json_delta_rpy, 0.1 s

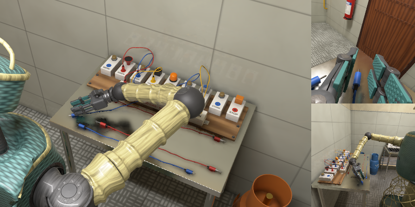R 580 185 904, -59 74 -33, 78 63 0, 30. Base. Camera -319 -665 2198, 62 30 -72, 47 -88 4

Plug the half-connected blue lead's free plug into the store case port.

{}
